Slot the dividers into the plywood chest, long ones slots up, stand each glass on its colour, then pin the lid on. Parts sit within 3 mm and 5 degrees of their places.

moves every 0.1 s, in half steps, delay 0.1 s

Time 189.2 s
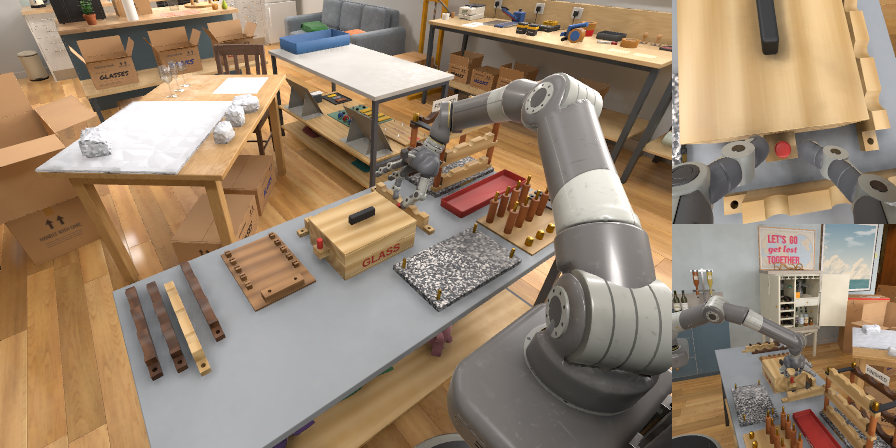C538 R545660495455588486461494592029t500473676i530622659m500525678r470622659e598562417

R510388452509500479500t500475500m500525500e497388436
R510398444509500475500t500472500m500527500e486390429
R509418450507500479500t500471500m500528500
R507440465506498483500t500477499m500521499
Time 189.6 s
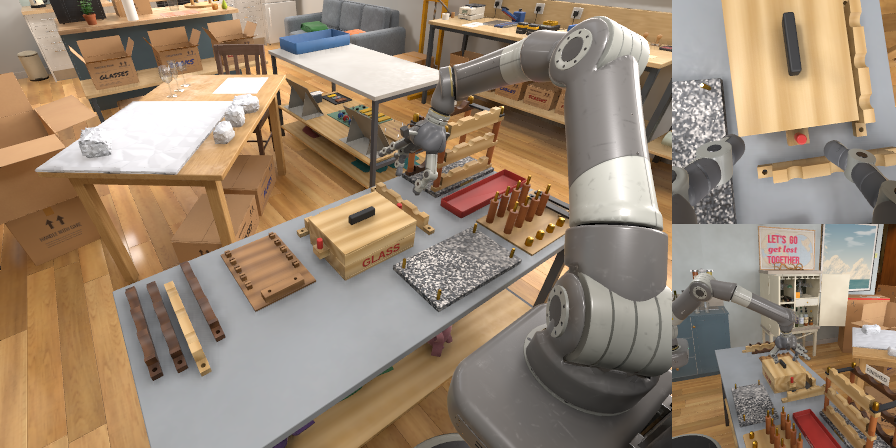C538 R547636485469595493461494592085t500446677i530625657m500554679r470624657e597538403

R505468481503498490500
Rt500493499
Rm500502500
R500502500
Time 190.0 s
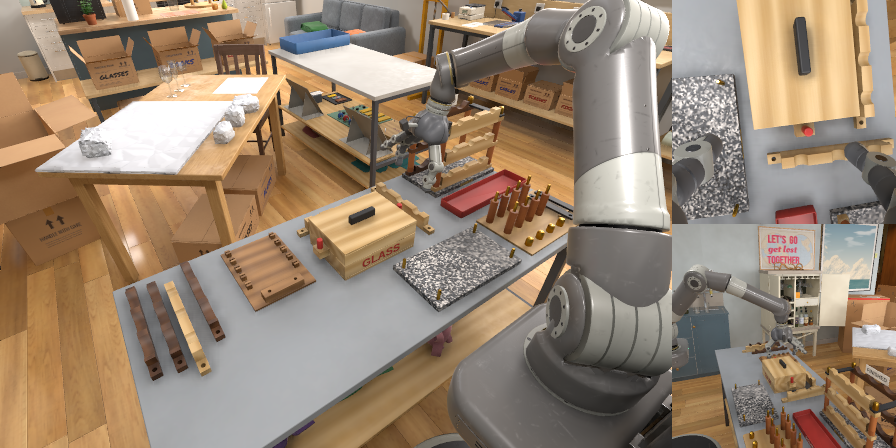C538 R548630481475597495460494591118t500429676i530625657m500570678r470624657e595529396

hold
hold
hold
hold
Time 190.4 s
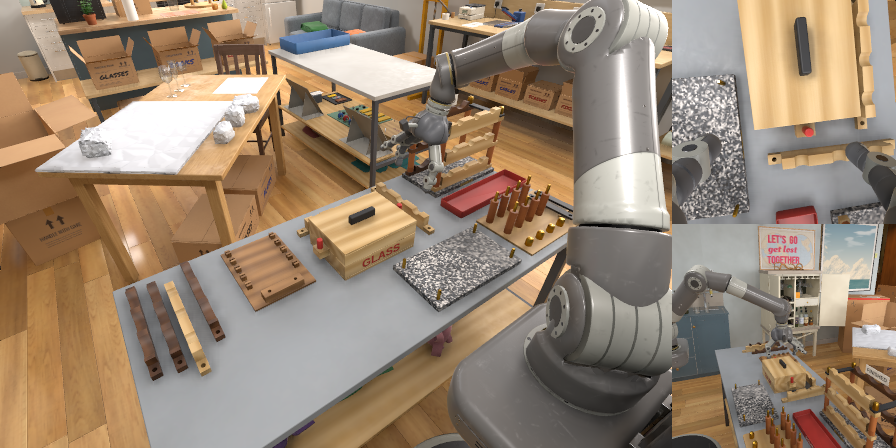C538 R548630481475597495460494591120t500428676i530625657m500571678r470624657e594529397

hold
hold
hold
hold
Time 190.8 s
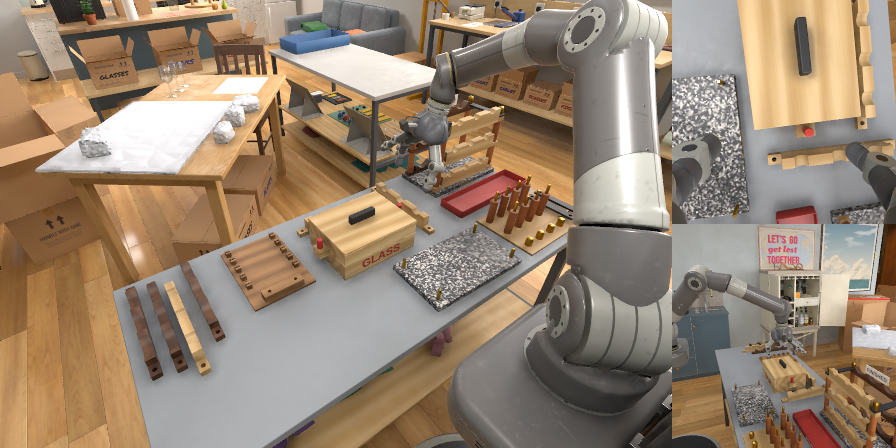C538 R548630481475597495460494591120t500428676i530625657m500571678r470624657e594529397

done
